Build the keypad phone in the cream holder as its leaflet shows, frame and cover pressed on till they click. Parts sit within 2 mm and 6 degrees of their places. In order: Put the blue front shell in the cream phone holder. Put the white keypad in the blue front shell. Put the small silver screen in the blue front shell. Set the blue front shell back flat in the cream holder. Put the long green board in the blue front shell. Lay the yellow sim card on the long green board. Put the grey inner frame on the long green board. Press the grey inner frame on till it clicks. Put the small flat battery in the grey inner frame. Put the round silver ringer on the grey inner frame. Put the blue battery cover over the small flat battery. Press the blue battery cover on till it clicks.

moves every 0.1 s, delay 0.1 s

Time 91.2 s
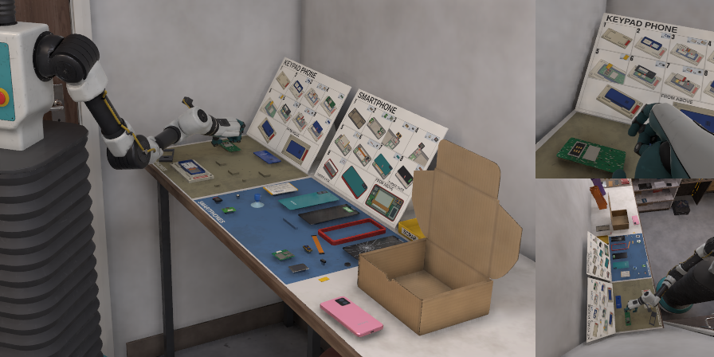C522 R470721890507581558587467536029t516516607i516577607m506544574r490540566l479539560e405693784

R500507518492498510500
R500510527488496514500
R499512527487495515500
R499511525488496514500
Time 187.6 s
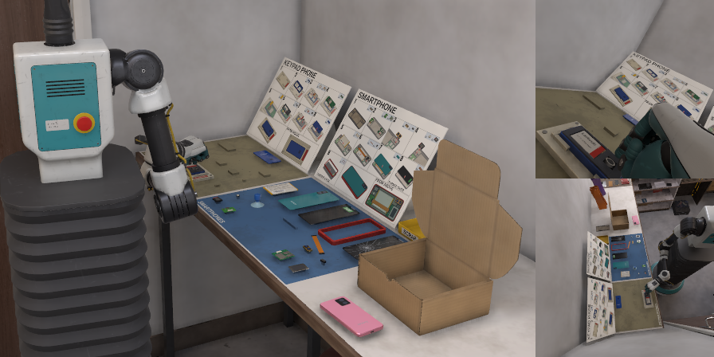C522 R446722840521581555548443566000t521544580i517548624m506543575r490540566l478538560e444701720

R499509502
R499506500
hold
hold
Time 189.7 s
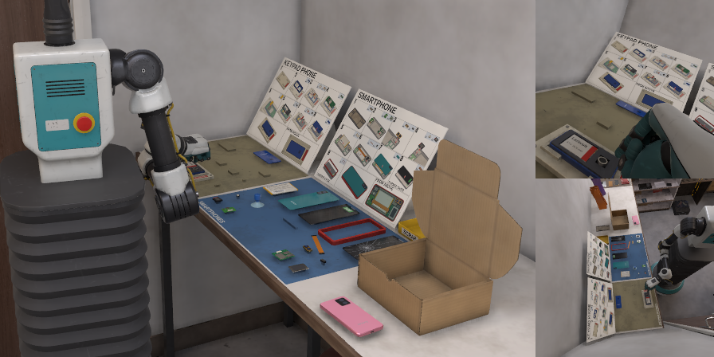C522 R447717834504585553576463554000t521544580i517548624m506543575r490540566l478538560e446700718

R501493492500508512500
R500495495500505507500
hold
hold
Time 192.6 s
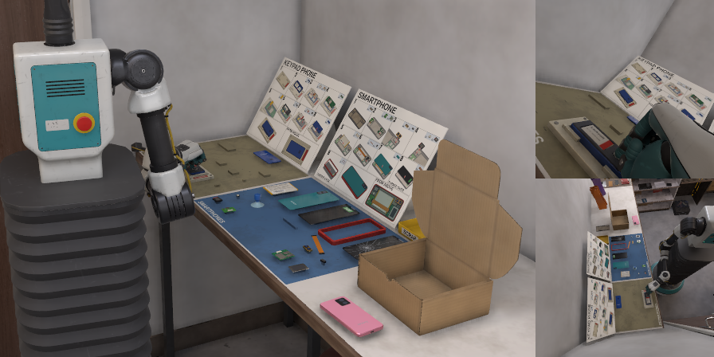C522 R443722838520581555549443566000t521544580i517548624m506543575r490540566l478538560e442701718

R503487491500509514500
R505490490500511517500
R506491490500512518500
R506491491500512518500
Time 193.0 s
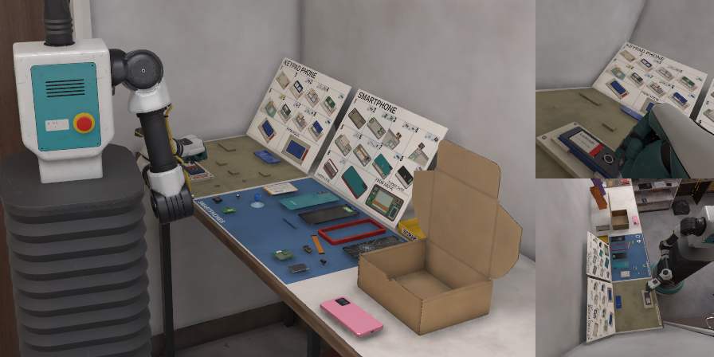C522 R445719835509584553568456558000t521544580i517548624m506543575r490540566l478538560e443701718

R506491491500512518500
R505492492500510516500
R504493493500509513500
R502495495500505508500
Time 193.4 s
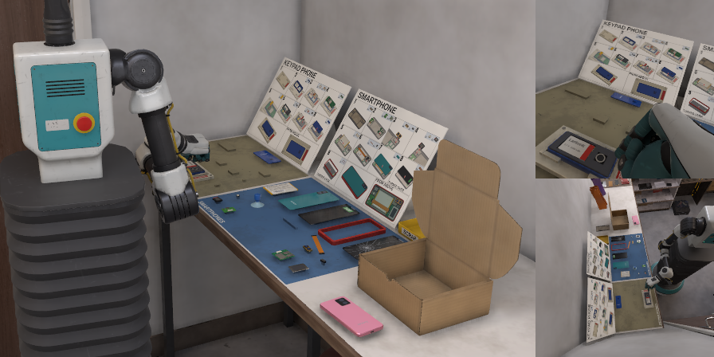C522 R447716832498585553584473547000t521544580i517548624m506543575r490540566l478538560e446700718

hold
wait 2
Ri500501500
Rt500500508i499509502
Rt498492529i498528504
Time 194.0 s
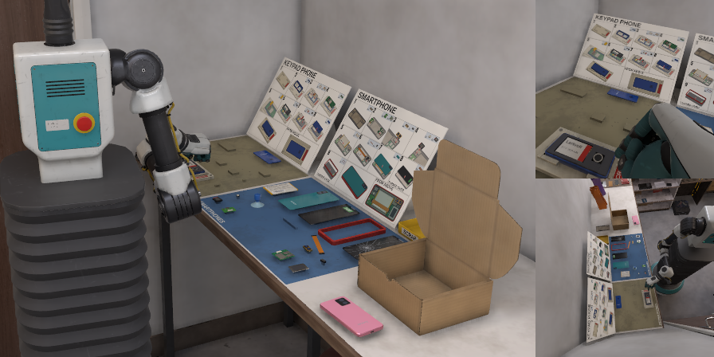C522 R447715831496585553585475546000t521544580i517548624m506543575r490540566l478538560e447700718

Rt495468543i497546502
Rt495449535i499548498l500501500
Rt496453517i500533495l501501500
Rt498470501
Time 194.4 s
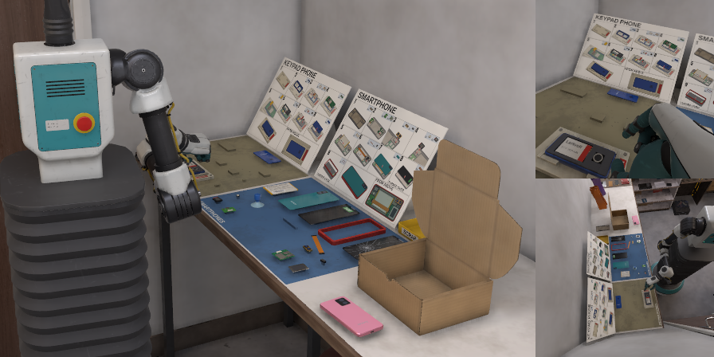C522 R447715831496585553585475546047t516508625i515596626m506543575r490540566l478539560e447700718

Rt499488497
hold
hold
R510499506500501500500t500503501i500496501
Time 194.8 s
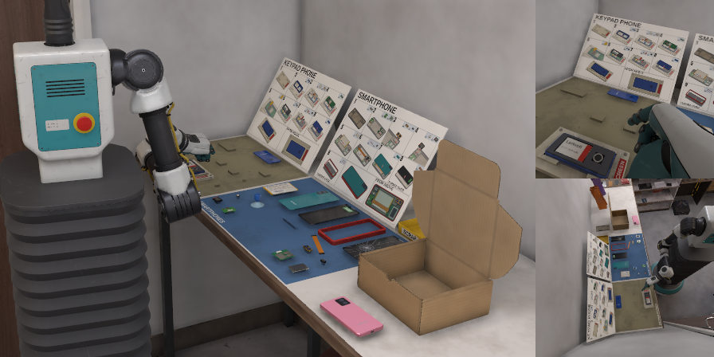C522 R447715831496585553585475546071t515489623i515605624m506543575r490540566l479539560e447700718

R521500513t500515501i500482498
R533502521501502499500t500518498i500482497
R540503526502502498500t500514496i500485491
R545503529502502498500t500510490
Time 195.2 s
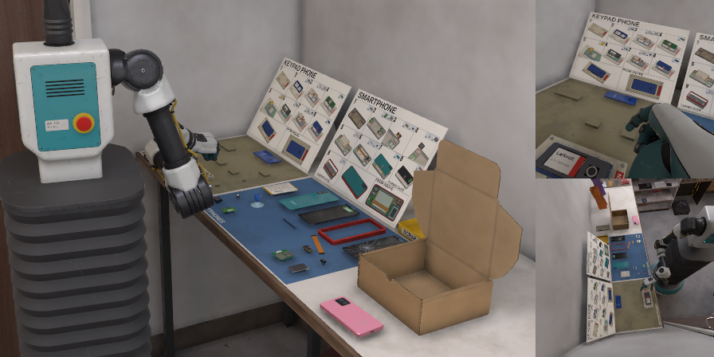C522 R457716837498585553586474544047t515504623i515588622m506543575r490540566l479539560e460695725

R546502530t500508487i500496493
R547503530501502499500t500505491i500496493
R547503529502502498500t500503498i500497499l500500499
R548503529502503498500t500508499i501491496m500500497r500501498l500500498
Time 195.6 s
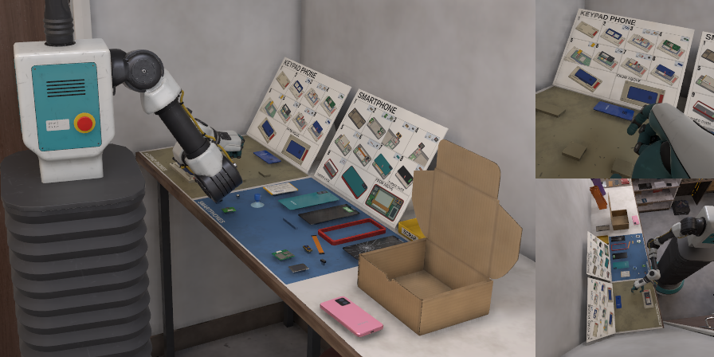C522 R475718849500584555586472542034t515513611i515581612m506543575r490540566l479539560e473687735

R548503529502502498500t500503499i500498500m500500499r501500500l500500499
R545503528502502499500t500506497i501494498m500500498r500500498l501500498
R542503526502502499500t501508497i501493498m500500497r500500497l501500497
R533501521i501493498
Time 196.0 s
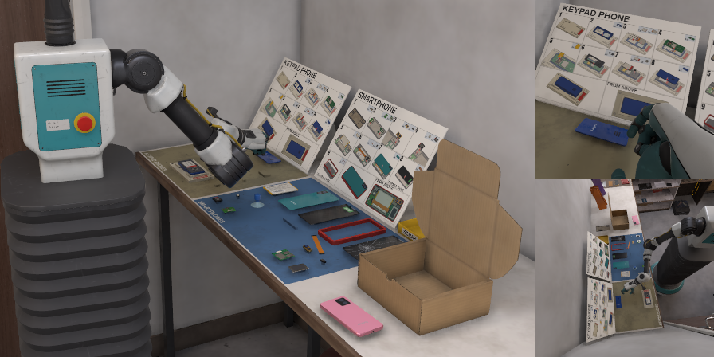C522 R494720860503582557587470539026t515518610i516575611m506544573r490540565l479539558e477683744

R523501515501501499500t500504499i500497499m500500497r500500497l501500497
R511500507t500490500i499509500m500500504r500500502l500500502
R503499502r500500502l500500502
Rt500491500i499508500l500499503
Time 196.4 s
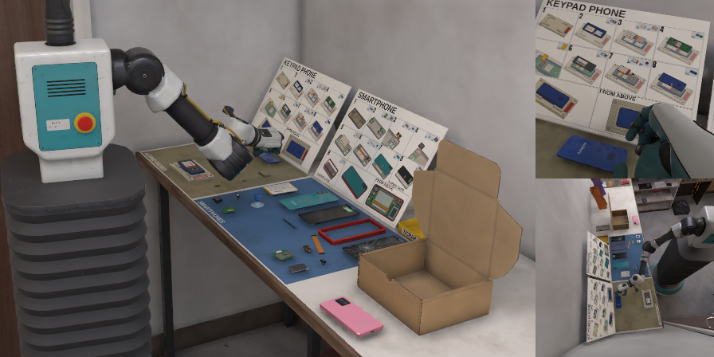C522 R502721866504582558587469538028t516517609i516577610m506543573r490540563l479539557e476682748

Rr500500502l500500502
Rr500500502
R499501505498499502500
R499505515493498506500
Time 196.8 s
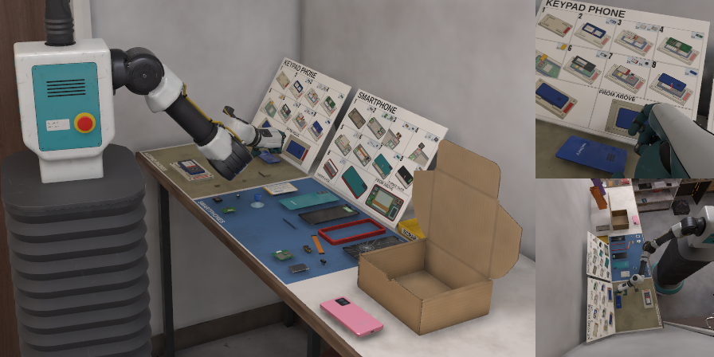C522 R502721866504582558587469538032t516514608i515579609m506544574r490540565l479539559e476682749

R498508524489497511500
R496510529487496514500
R496511528488496514500
R497510523490497511500
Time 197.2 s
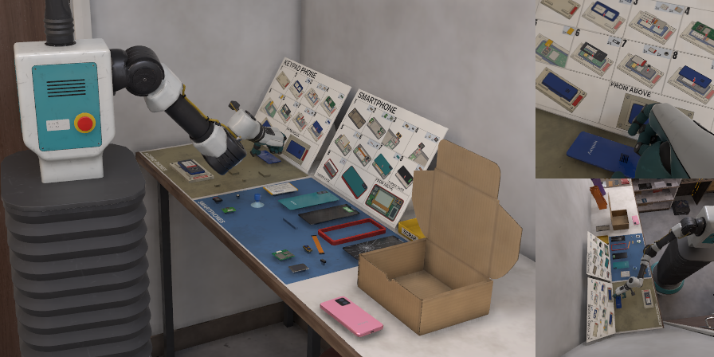C522 R501725875489588545589488545032t516514608i515580609m506544574r490540566l479539559e468680764

R497508515493498507500
R498503506496499503500
hold
R499497498500500500500
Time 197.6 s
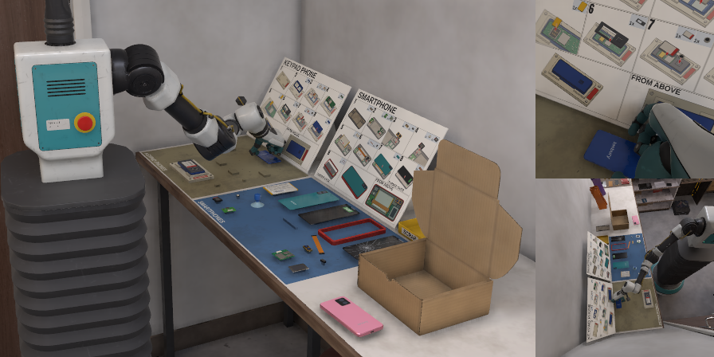C522 R500729880480591537588500548032t516514608i515580609m506544574r490540566l479539559e464677772

hold
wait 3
R500498498
R500497497
hold
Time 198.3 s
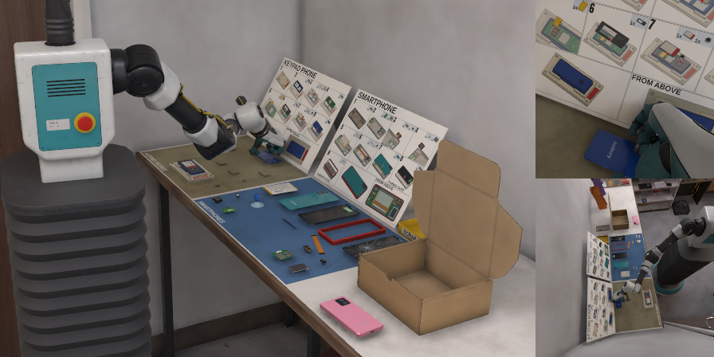C522 R500729880480591537588500548032t516514608i515580609m506544574r490540566l479539559e464677772

hold
hold
R499498499
R499500499
R499502499
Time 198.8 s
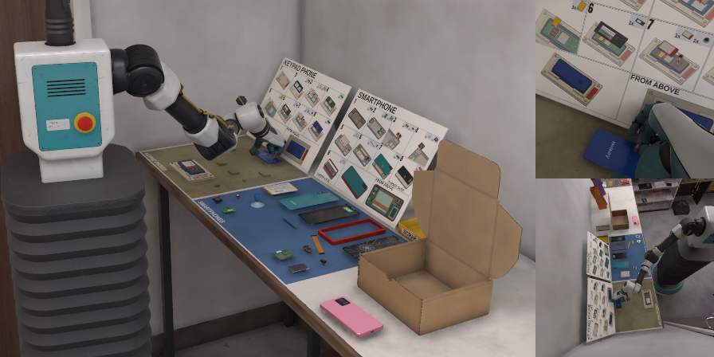C522 R500729880480591537588500548032t516514608i515580609m506544574r490540566l479539559e464677772

R499504499
R499504499
R499505499
R499504499
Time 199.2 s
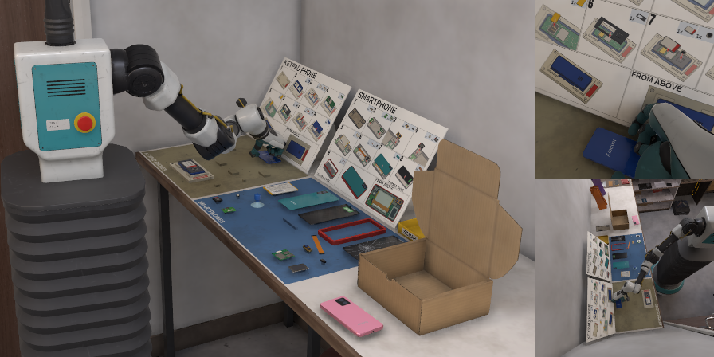C522 R500731880480591537588500548032t516514608i515580609m506544574r490540566l479539559e463678773

R499503498
hold
hold
R499498499
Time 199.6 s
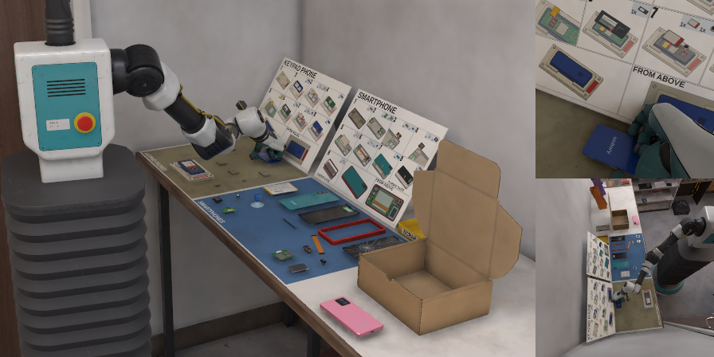C522 R500732880480591537588500548032t516514608i515580609m506544574r490540566l479539559e463678773

hold
hold
hold
Rt501505498i501495498
hold
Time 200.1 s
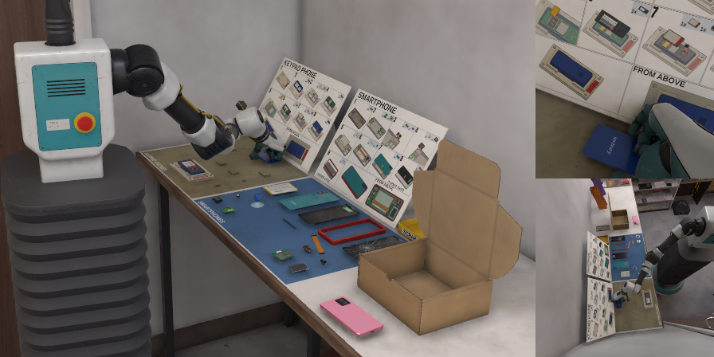C522 R500733880480591537588500548029t516516608i516577609m506544574r490540566l479539559e462678773

hold
Rt500504500
Rt499502499i500497499m500500499
Rt500504499i501495499m500500497r500500497l500500498
Rl501500497
Rt500505499i501494499m500500497r500500497
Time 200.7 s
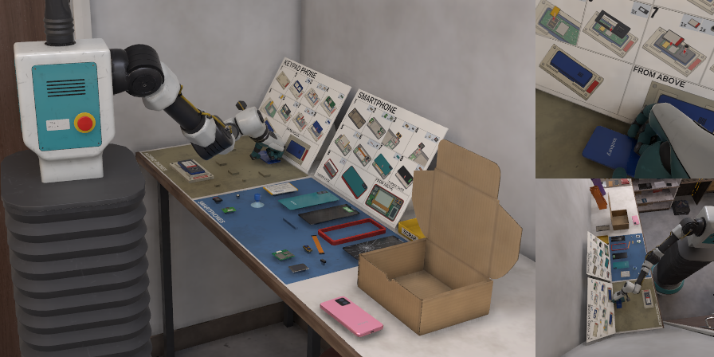C522 R500733880480591537588500548026t516518607i516576608m506544573r490540564l478539558e462678773

Rm500500497r500500497l501501497
Rm500500497r500500497
Rm500500497l500500498
R499497498m500500497r500500497l500500498
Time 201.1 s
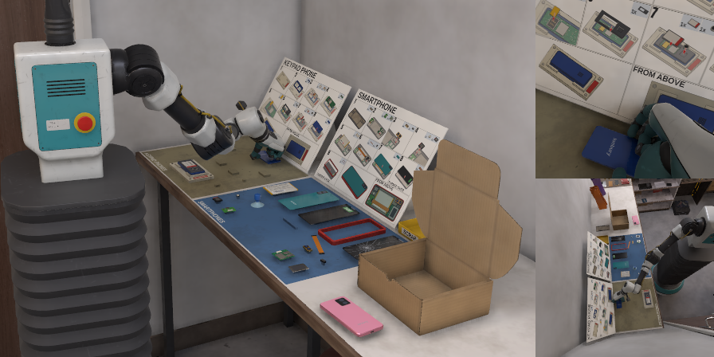C522 R500732880480591537588500548026t516518607i517575608m506544569r490540561l479540555e462678773

R498488498
R496478497m500500497r500501497l500501498
R486469493
R475468486m500500497l500501498
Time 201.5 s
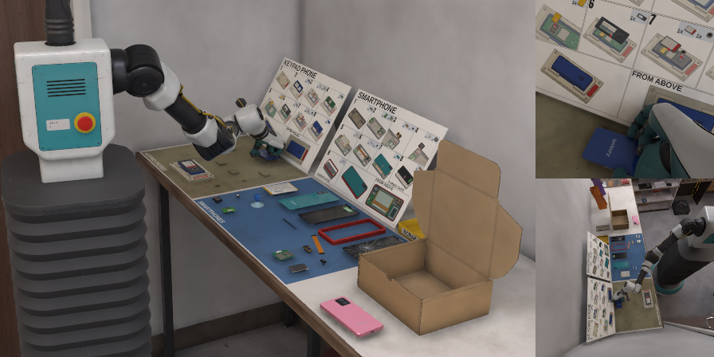C522 R498726879480591537588500547026t516518607i516575608m506544565r490541557l478541552e466678770

R461475479
R451488474m500501498r500501499l500501499
R445497471
R444499471500501501500
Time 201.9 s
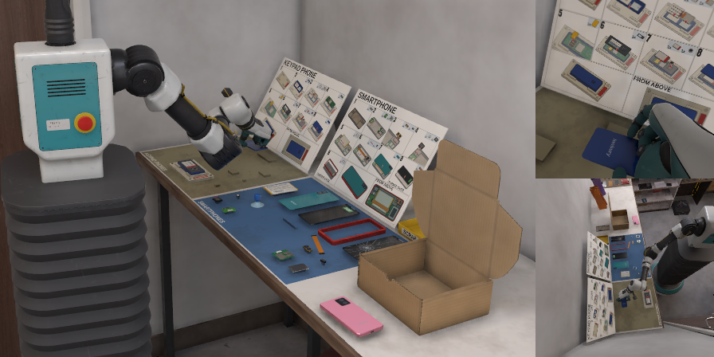C522 R482720870480591538588499547027t516518607i516575608m506545563r490541556l478542551e468683758

R443499471t501505499r499502499
R444500472
R443500471
R444500472
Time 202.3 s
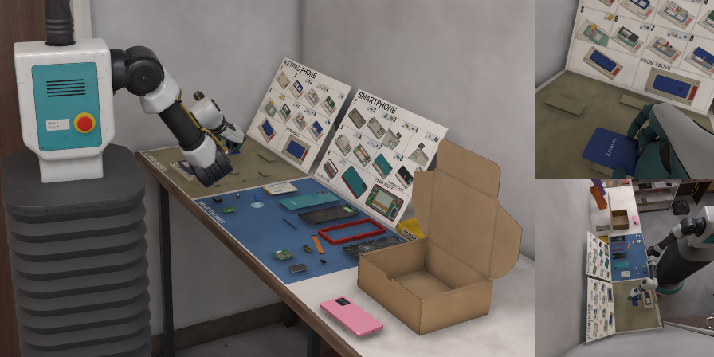C522 R463720860480590538589500546027t517518607i516575608m506545563r490543556l478542551e459692749

R446501473500501500500
R452504475
R466511483
R482516491
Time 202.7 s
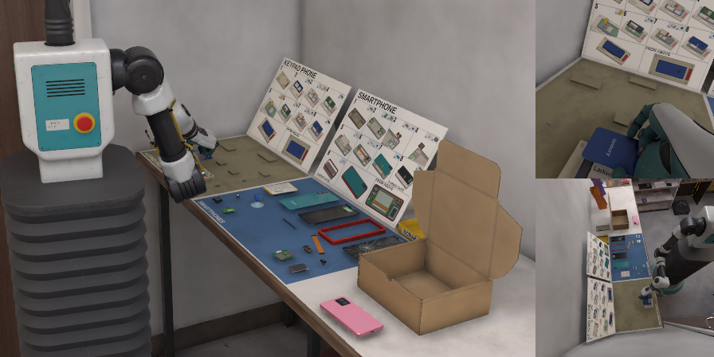C522 R444722850481590538589499545027t517518607i516575608m506545563r490543556l478542551e442700742

R495513498
R499506499
hold
hold
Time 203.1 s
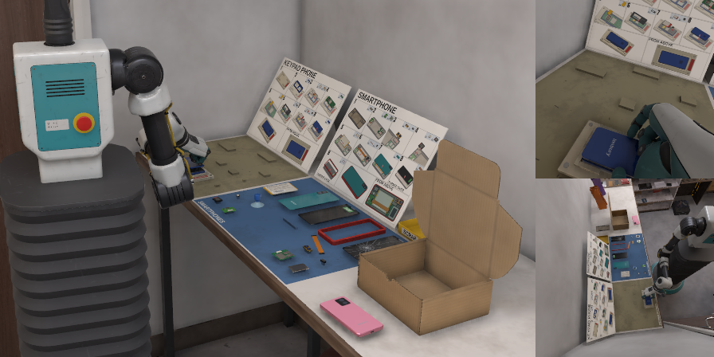C522 R441726849481590538589500546027t517518607i516575608m506545563r490543556l478542551e440701741

hold
hold
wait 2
R500499501
hold
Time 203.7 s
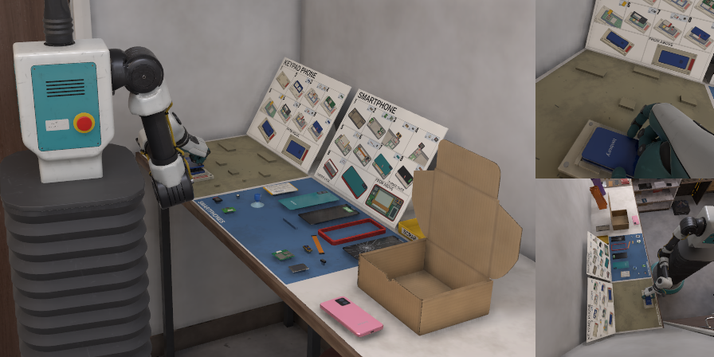C522 R441726849481590538589500546027t517518607i516575608m506545563r490543556l478542551e440700741

hold
hold
R500500499503499502500
R500501499506498503500
R500501499507498501500
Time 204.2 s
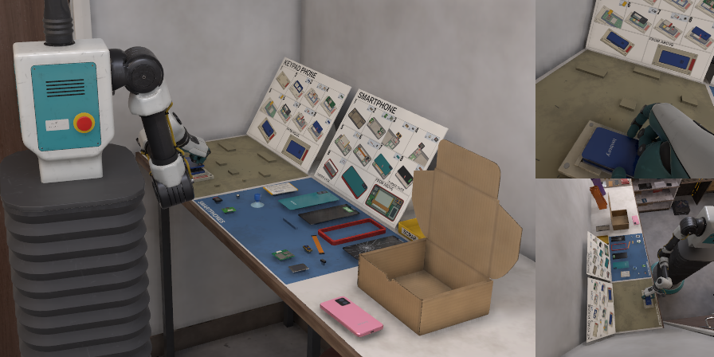C522 R441727849479589540589500546027t517518607i516575608m506545563r490543556l478542551e442700739

R498500499505499497500
R497502499503500496500
R498502500
R500501500
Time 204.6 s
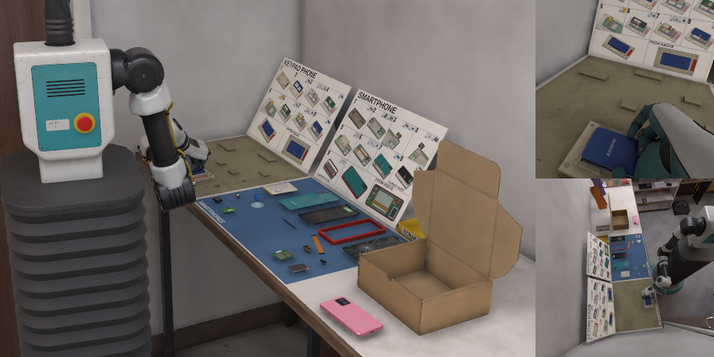C522 R441727849481587545588495547027t517518607i516575608m506545563r490543556l478542551e441701737

R501500500
R501500500499500503500
R500501500497500505500
R500500500
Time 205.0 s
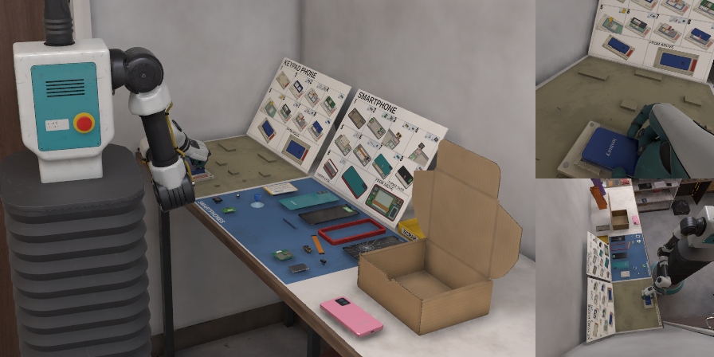C522 R442728849479587545588497547027t517518607i516575608m506545563r490543556l478542551e442701737

R499499500499500502500
hold
hold
Rt499504499i500496499
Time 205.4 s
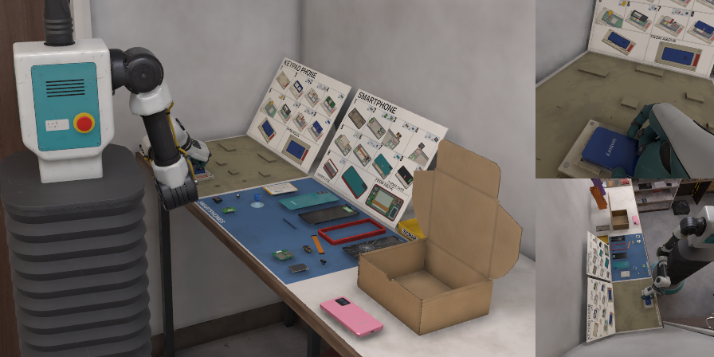C522 R442728849476587543588500547027t517518607i517575608m506545563r490543556l478542551e443700738

Rt500501500i500499500
Rt499499500i500501500
Rt499498500i500502500
hold
Rt501499500
Ri500501500
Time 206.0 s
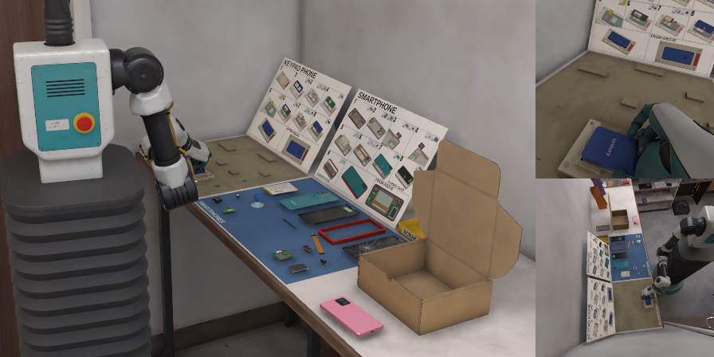C522 R442729849476587543588501547030t517516607i516577608m506545563r490543556l478542551e443700738

R499495500t501500500
R499491500
Rm500499503r500498502l500499502
Rt499500500m500499507r500499504l501498503
Rm500499509r500498507l501498506
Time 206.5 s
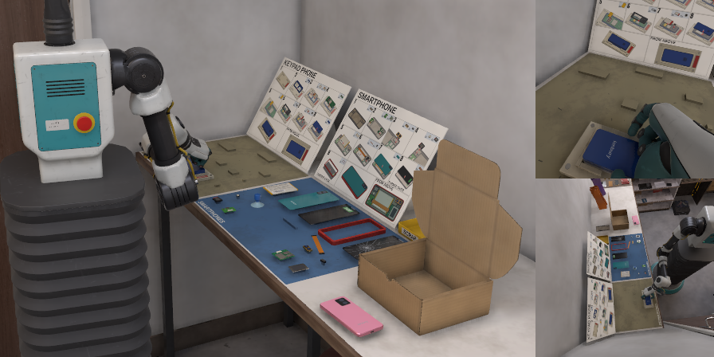C522 R442727849476587543588501547030t517516607i516578608m506544566r490542558l478541553e443700738

Rl500500504
R500498499m500500505r500500504l500499503
Rt500509499i500495500m500500503r500499504l501499504
Rl501499503
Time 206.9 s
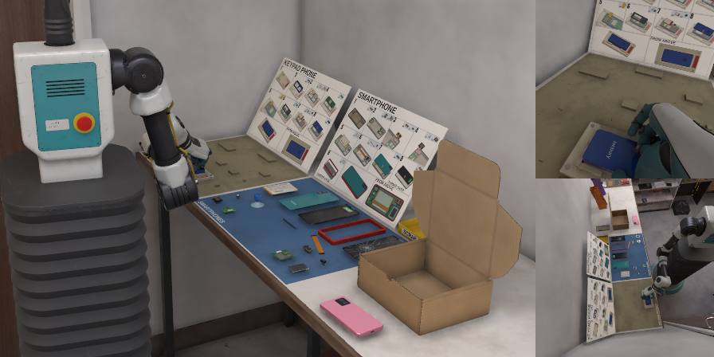C522 R442726849476587543588501547028t516517607i516577608m506543573r490541564l478539558e443700738

Rt500505499i500495500
Rt500501500i500495500r500500501
hold
Ri500497500
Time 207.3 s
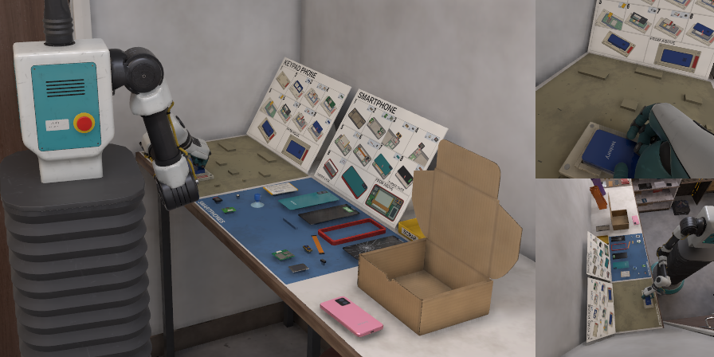C522 R442726849476587543588501547019t516523606i517571608m506543574r490540566l479539560e443700738

Rt500502500
Rt501502499i501496499m500500499r500500499l500500499
Rt501502500i500499500m500501500r501500500l501500500
Rt501503499i501496499m500500499r500500499l500500499
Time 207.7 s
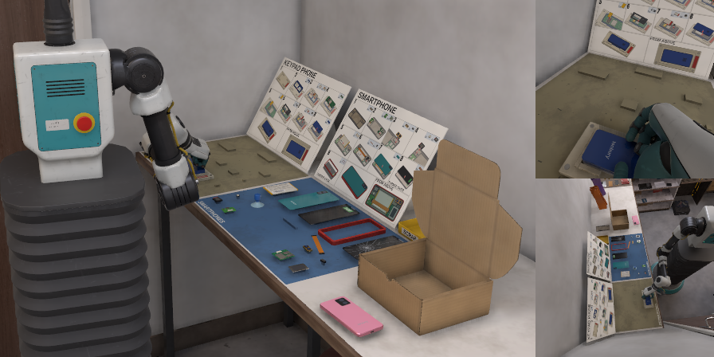C522 R442726849476587543588501547015t517525606i517567607m506543574r490540566l479539559e443700738

Rt500500501i500502500m500500501r500500501l500500501
hold
R499499499497500499500t500499500
R499498498493500496500
R499498498490500494500
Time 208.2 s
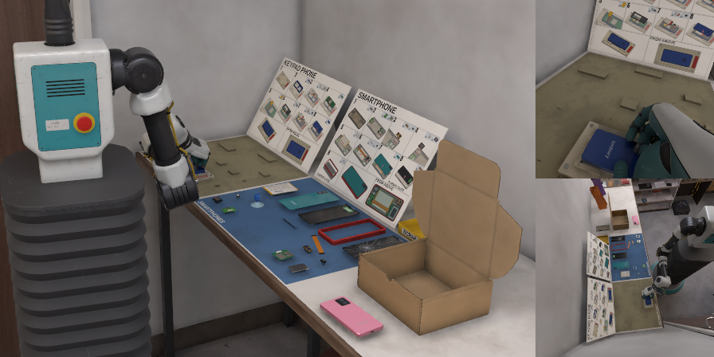C522 R442727849478589540588501547016t517525606i517569607m506543574r490540567l478539560e443700739

R499499498489500494500
R499500498491500495500
R500502498
R500505498
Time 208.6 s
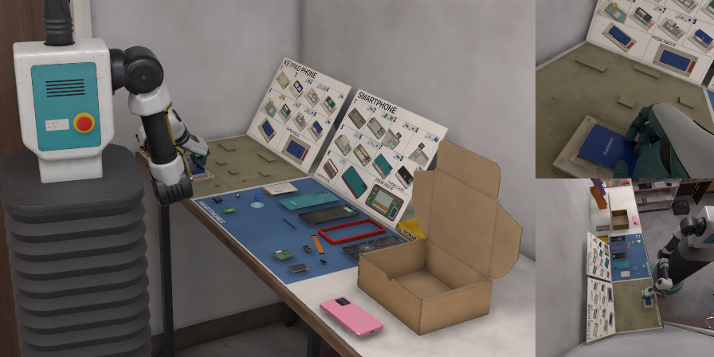C522 R442727848484594529588500547016t517525606i517569607m506543574r490540567l478539560e439700744

R500506499
R499506499
R499508499
R499509500t499500501i499499501
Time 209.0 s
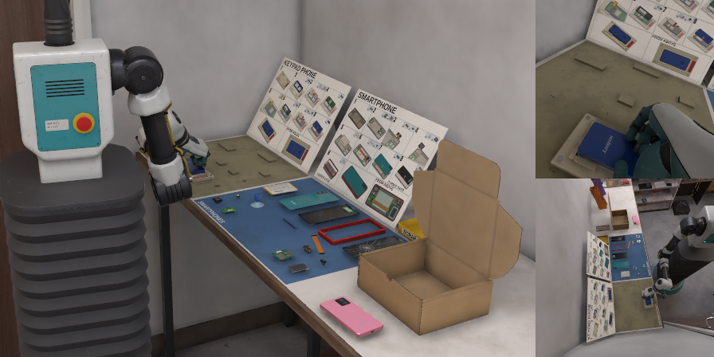C522 R442728848484594530588500547016t518526605i518569607m506543574r490540567l478539560e439700743

R499510500t499501501r500500499l500500499
Rt500504500i500496500m500500498r500500498l500500498
R499510499t500506500i501494499m500500497r500500497l501500497
Ri501495499m500500497r500500497
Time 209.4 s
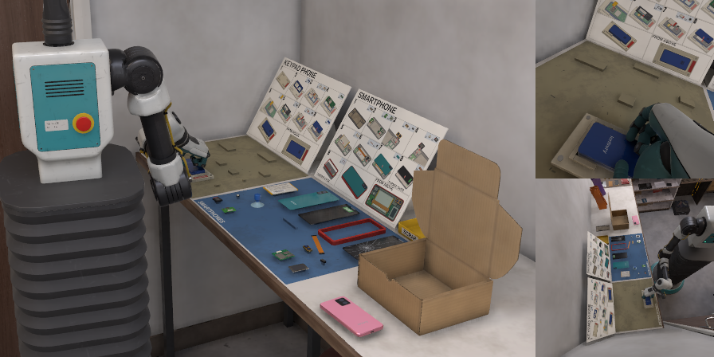C522 R442729848484594530588500547013t518526605i518566606m506544572r490540564l479539558e439700743

Rt500505500m500500497r500500497l501501497
R500509500t500503501i500500501m500500497r500500497
Rt499501501i499501501m500500497r500500497l500500498
R500506500t499499502i499503502
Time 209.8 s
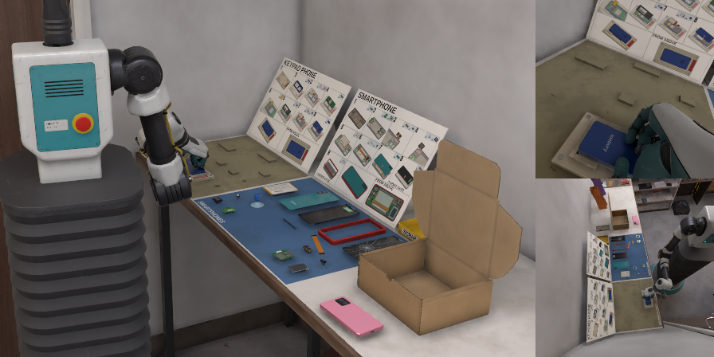C522 R442729848484594530588500547010t519529604i518564605m506544569r490540561l479540555e439700743

R500498500t498494506i498508506m500500501r500500501l500500501
R501489497500501500500t498487509i497515509m500500504r500501504l500500503
R503480489503501499500t497482510i498517509m500500506r500500504
R505474480507501497500t497485507i498516506r500501503l500500503
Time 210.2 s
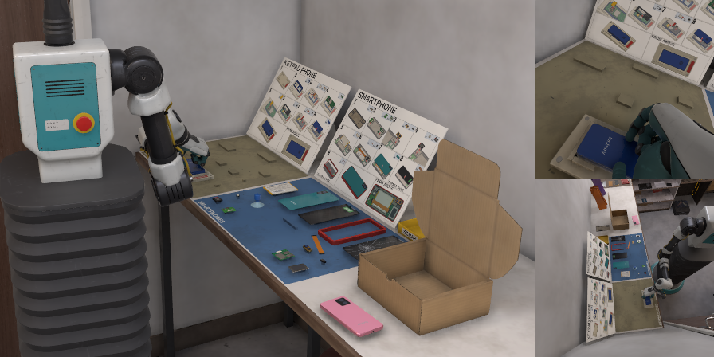C522 R443725847485594531588499547027t517518612i515576614m506543572r490540564l479539557e440700742

R507470471510501496500t498491503r500500502
R509469466511501496500i500504501
R510469465512501496500
R510471467511502496500
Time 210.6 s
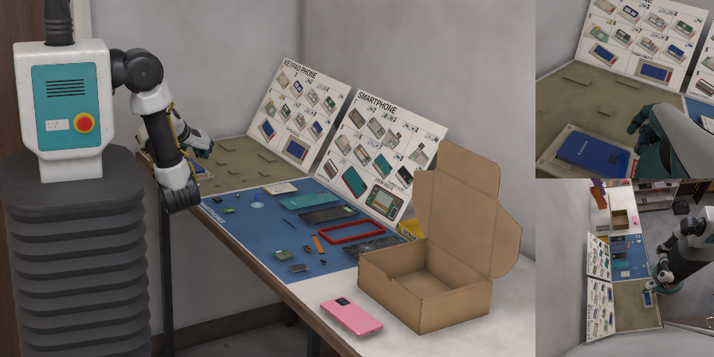C522 R447714835490589544589488544040t515509615i515585616m506543574r490540566l479539559e447700728

R509476473509502496500i500499500
R506483481507501497500
R502491490
hold
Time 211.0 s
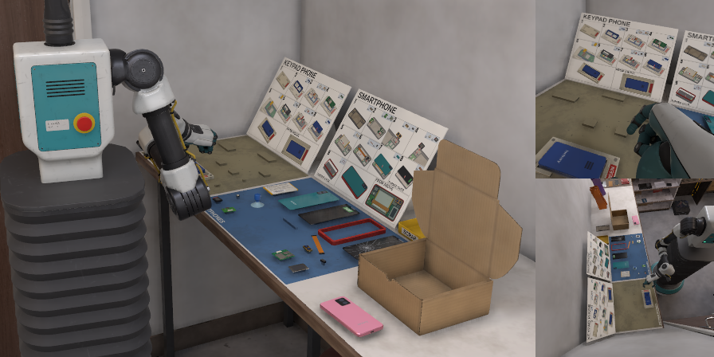C522 R450707827494585553589481541040t515509615i515584616m506543574r490540566l479539559e453698719

hold
hold
hold
hold
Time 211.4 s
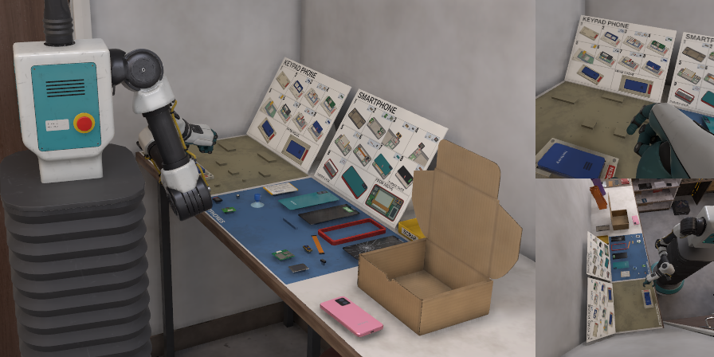C522 R450707827494585553589481541040t515509615i515584616m506543574r490540566l479539559e453698719

R499499501
hold
hold
hold
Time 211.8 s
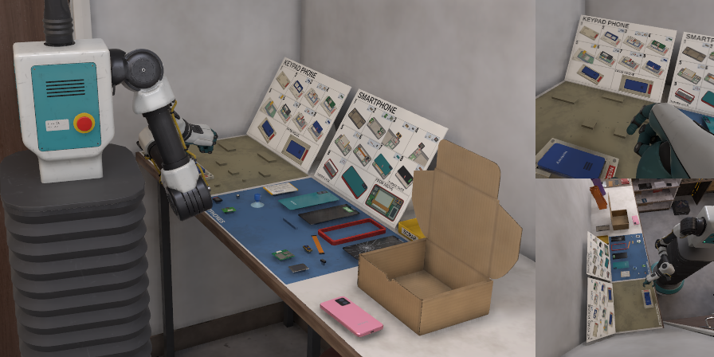C522 R450707827494585553589481541040t515509615i515584616m506543574r490540566l479539559e453698719

hold
hold
hold
hold
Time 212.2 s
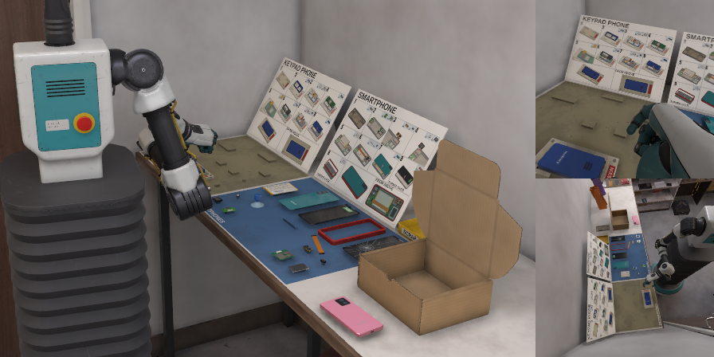C522 R450707827494585553589481541040t515509615i515584616m506543574r490540566l479539559e453698719

done
